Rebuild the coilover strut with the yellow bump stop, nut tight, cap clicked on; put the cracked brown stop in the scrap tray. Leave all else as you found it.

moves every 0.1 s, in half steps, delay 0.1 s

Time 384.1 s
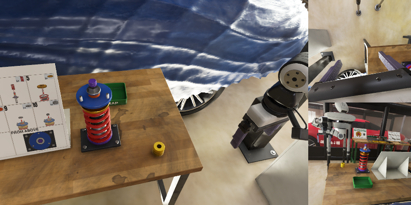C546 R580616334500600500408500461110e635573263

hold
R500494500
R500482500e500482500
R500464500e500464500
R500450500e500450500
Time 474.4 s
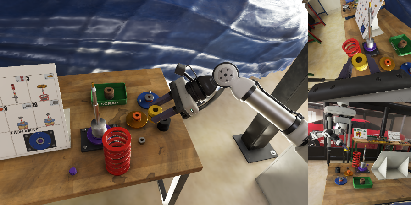C546 R508617355423562485481500598041e621603306

R429414515500488500500
R419426518501490502500
R410436520501490502500e430448567
R401448521500490500500e419452568
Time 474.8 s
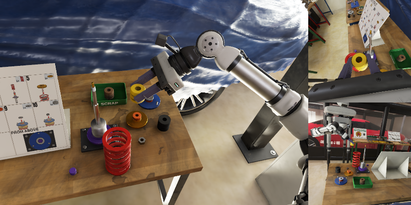C546 R492602358424562479473500596041e608593320

R397460522500490500500e412460566
R397474522500492500500
R404480522500492503500
R423494517501494502500
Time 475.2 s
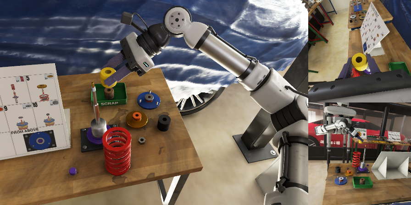C546 R472595362426562473467500594041e589587332

R446498515501496502500
R473500508
hold
hold
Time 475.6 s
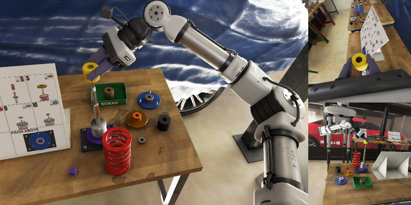C546 R465595364426562472465500594041e582586335

hold
R500500500
R500508500
R498522501
R500538503
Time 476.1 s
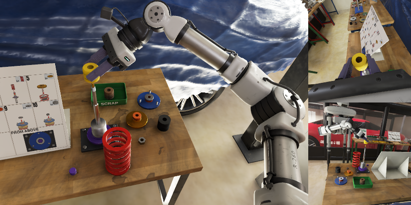C546 R465597364426562473465500594041e583587335

R500550500e508522497
R502558499e508524497
R500560500
R501560502
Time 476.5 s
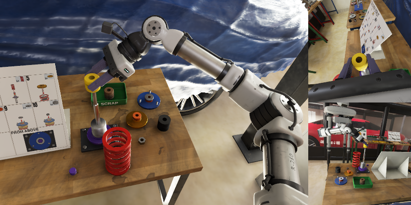C546 R465607364426562472465500594041e584593334

R500560500
R500560500
R500560500
R500560500e504526495
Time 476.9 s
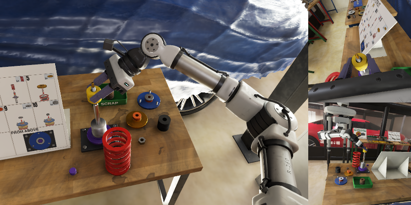C546 R465620364426562472465500594041e585600333

R500558500e504522495
R500558500
R501560502
R501560502
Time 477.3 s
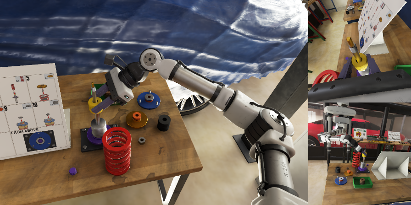C546 R465632364426562472465500594041e585606332

R500560500
R500554500
R500544500
R501532502e500510497
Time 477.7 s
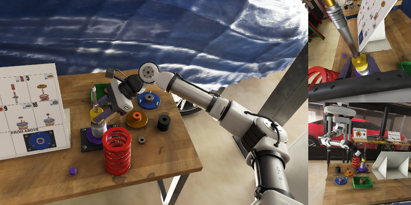C546 R465642364426562472465500594041e584612330

R500528500
R500518500
R500510500
hold
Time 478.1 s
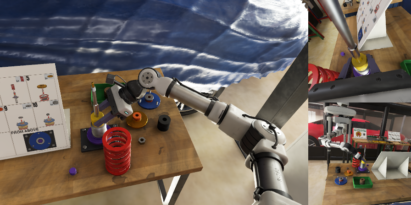C546 R465646364426562472465500594041e584613330

hold
R500502500500500500525
hold
hold
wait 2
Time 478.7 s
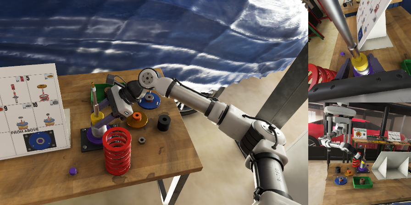C546 R465646364426561472465500594066e584613330

hold
R508492504
R522482509
R541470515
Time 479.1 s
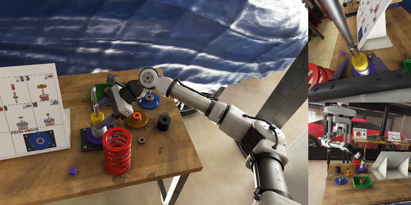C546 R467645365426562472465500594066e585613330

R556464518
R572472523500502500500e542486483
R585490527e548492477
R594510529500504500500
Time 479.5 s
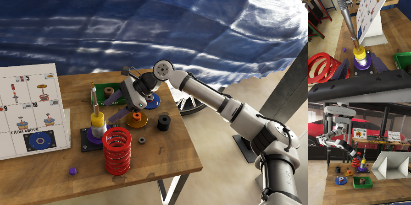C546 R480640369426562473466499594066e593610327

R599524529500504500500
R600530527500504500508
R600532527500504500500e540512467
R600534527499504498500
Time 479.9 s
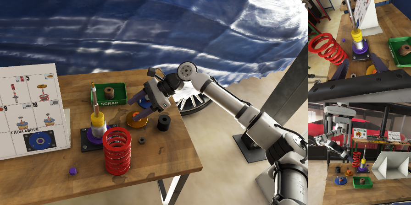C546 R500645375425561475469499595068e603614320

R600536527499504498500
R600536527500504500500
R600534527500506500500e526508475
R598532527e522502479
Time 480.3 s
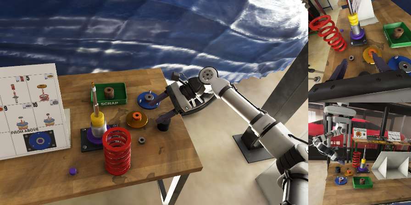C546 R520652381424561478472500596074e608617314

R592530526500504497500e515500486
R578528524e509502488
R558522517500504500500e507502492
R534514509500502500500e504502495
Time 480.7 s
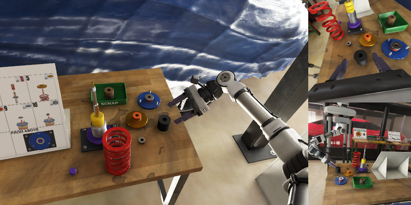C546 R536657385424561480474500597074e611617311

R515506504
hold
R500500500
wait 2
R486510498500500500488
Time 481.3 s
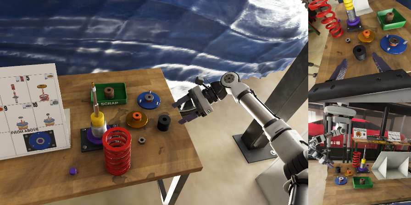C546 R538658386424562480474500597074e611617311

R472522493
R457534489
R454536489
R457532489
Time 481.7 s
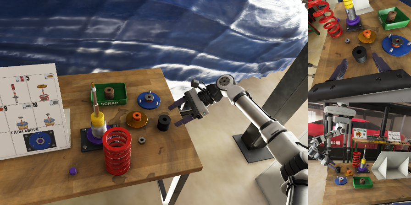C546 R532663384424562480474500597074e609621311

R466528491
R474520495
R479516496
hold
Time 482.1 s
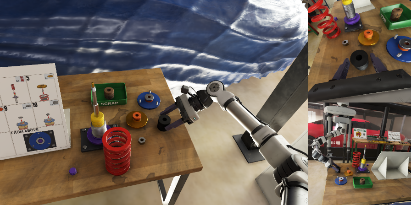C546 R526668383424562480474500597062e607624312

hold
hold
R500500500500500500470
hold
hold
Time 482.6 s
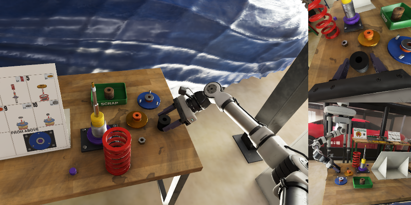C546 R525669382424562480474500597062e607624311

hold
hold
hold
hold
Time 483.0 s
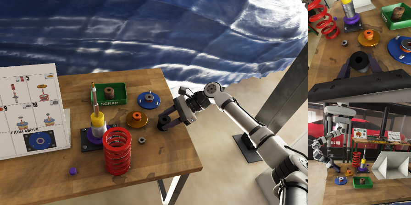C546 R525669382424562480474500597047e607624311

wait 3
R500486500e507486502
R500468500
R500438500
R496416498500498500500
R492398496e514452509
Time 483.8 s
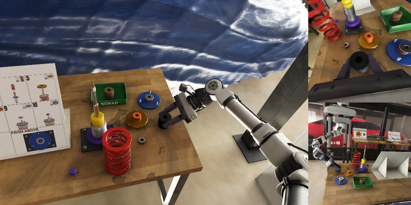C546 R525660383424562480474500597047e609619312

R488388494498496501500e509446516
R482384493498496501500e506444515
R474384492e500446520
R464388489500496500500e496446521
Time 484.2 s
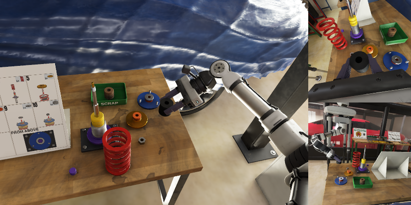C546 R522638381425562478472500596047e610608315

R458390487500496500500e491446522
R448394484500496500500e484448525
R438400481498496501500e478450527
R426410478498496501500e470452530
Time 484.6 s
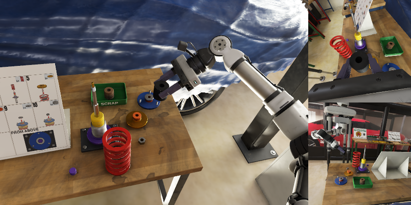C546 R513616379425562476470500595047e607597320

R418420477501496502500e466452531
R407430472501496502500
R403442470
R396456468498498501500
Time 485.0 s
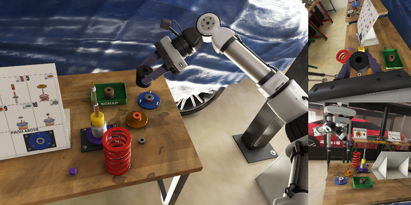C546 R496601373426562474467500594047e599589326

R393464470500498500500
R392476469500498500500e440472530
R398484471500498500500e443474527
R420494477e453482520
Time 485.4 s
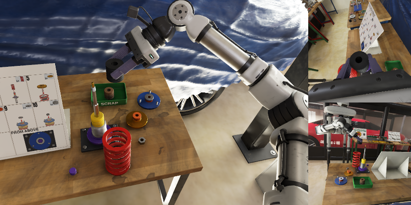C546 R475595367426562473466500594047e587584333

R444494485501498502500
R471502492
hold
R500500500
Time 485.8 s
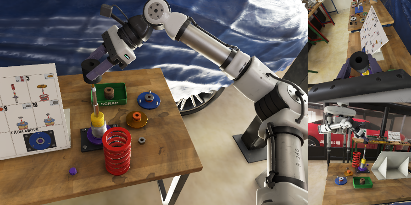C546 R464594364426562472465500594047e583582335

hold
hold
R500516500
R500532500
R500550500
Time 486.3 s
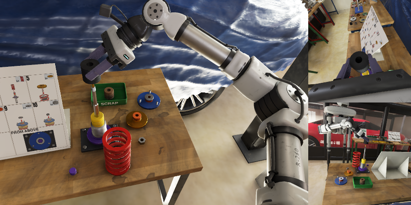C546 R464595364426562472465500594047e583584334

R500558500
R502562499e508532497
R503562500e509530496
R500562500e505528496
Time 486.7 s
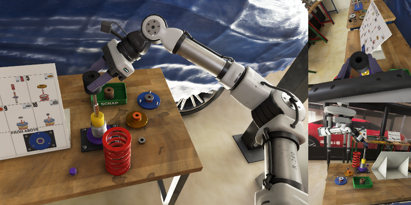C546 R464607364426562472465500594047e584590334

R500564500e505532496
R498560501e506528495
R502564499
R500560500
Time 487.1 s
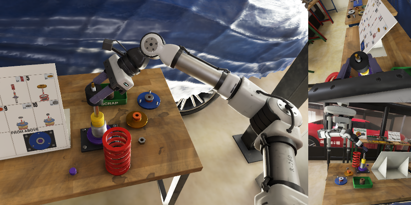C546 R465620364426562472465500594047e585597333

R500560500
R500552500
R500542500
R500532500
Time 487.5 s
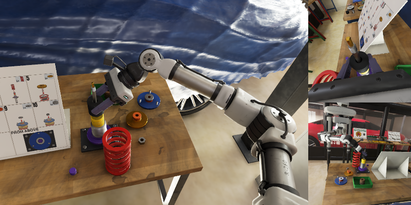C546 R464631364426562472465500594047e585603332

R500524500
R500514500
hold
hold
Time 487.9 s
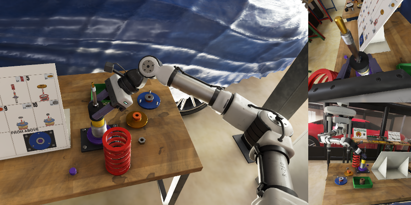C546 R464635364426562472465500594047e585605332

R500504500500500500521
hold
hold
hold
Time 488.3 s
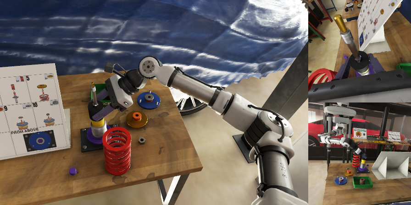C546 R465635364426562472465500594067e585605332

hold
hold
R508492504
R523482508e516484495
R538468511
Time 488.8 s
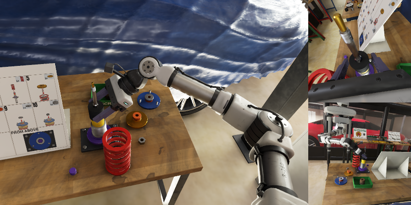C546 R465634364426562472465500594068e586604332

R550460507
R555464494501500494510
R555472474505500486500
R555482449508500477525
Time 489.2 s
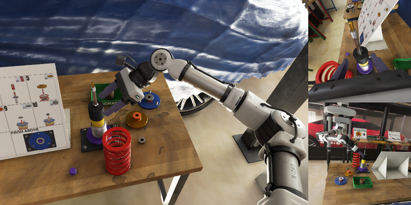C546 R475627365428564473465500594070e594599329

R556490431510500470500e552424476
R555496424510500467519
R553498421510500467500
R546496431508500471500
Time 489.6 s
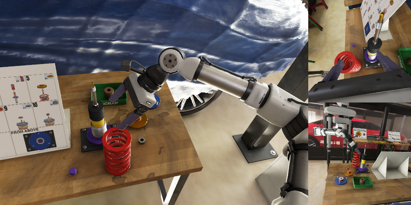C546 R486625352442578479466500594110e604584323

R535498446506500478500
R520500467504500485500
hold
hold
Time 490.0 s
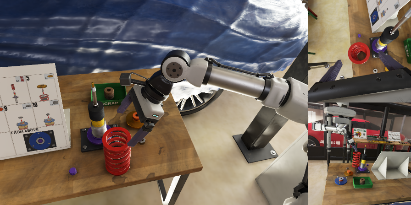C546 R493625342453587483466500594110e606577321

hold
hold
hold
R493512498500500500489e496498505
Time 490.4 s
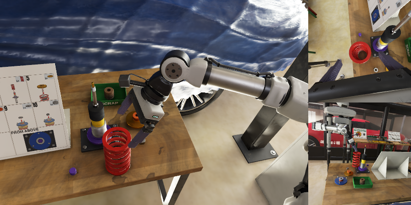C546 R493625342453587483466500594110e606577321

R484526495e490502510
R477540492e484510515
R474546492e484520515
R478538494e487516512
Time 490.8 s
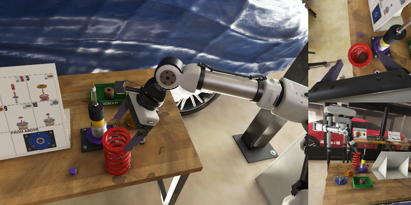C546 R489632341453587483466500594099e603579323

R482532493e492512509
R486522495e490506507
R489518496e492506506
R494510499e495506504
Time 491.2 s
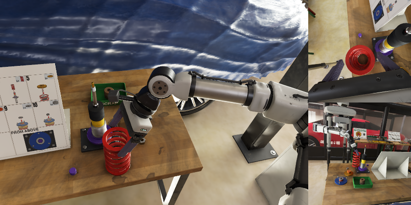C546 R486637340453587483466500594099e601581325

Re498502501
hold
R500500500501500502470
hold
hold
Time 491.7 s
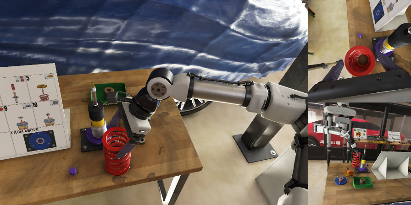C546 R485638340453587483466500594098e601581325

hold
hold
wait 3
R500486500
R500470500
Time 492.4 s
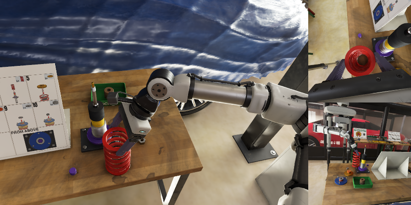C546 R486637340453587483466500594084e601581325

R498442501
R500420500e499464496
R500396503e498452494
R501386504500500500500e494448495
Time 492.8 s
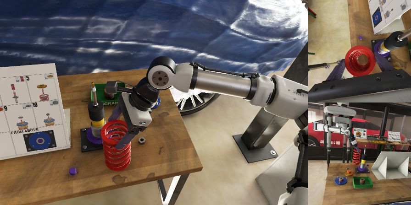C546 R485624340453587483466500594084e601575325

R498382507e488450497
R494386509e486454498
R492386513e482454499
R491384514e477452500
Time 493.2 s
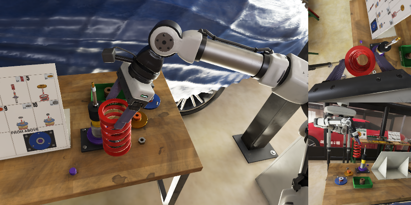C546 R484601342454587482466501594084e598565324

R488386517e471454502
R484388522e464452502
R479390528501498502500e456454505
R474392535e444468515
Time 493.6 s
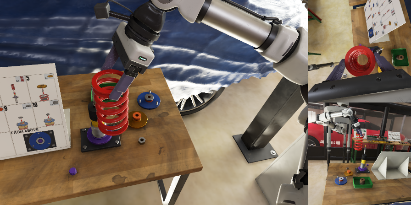C546 R481580346454587482465501594084e590556325

R465402546e429484525
R457418557e419484525
R449440568e413482520
R447464569e413484517
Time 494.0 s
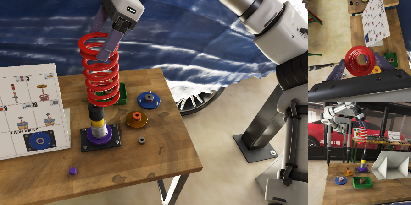C546 R473563356454587482465501594084e574551330

R454486559e430496513
R468498544e452500509
R485502524e475500504
R496498508
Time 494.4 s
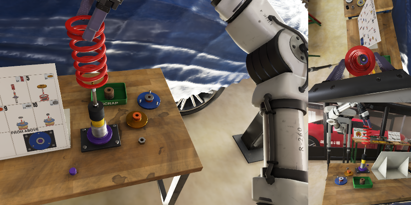C546 R466563365453587482465501594084e563551332

hold
hold
hold
R503508498
R505526496
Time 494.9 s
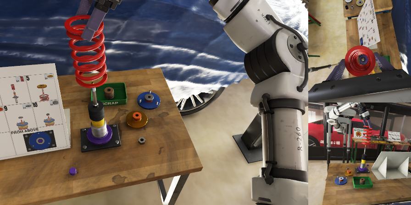C546 R466563365453587482465500594084e563551332

R505548496
R504562499
R503574500e524538509
R502580499e524542509
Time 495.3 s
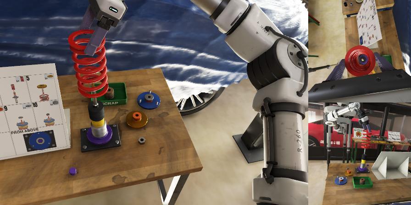C546 R466576365453587483465500594084e568558334

R502582499e523540508
R502580499e520540507
R502580499e521540504
R503580498498500501500e515540506
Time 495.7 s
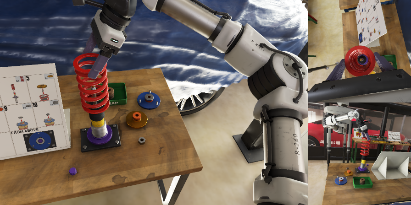C546 R466594365453587483465500594084e572566335

R503580498e518542504
R502580499e515542504
R502578499e506538505
R502578499e510542503
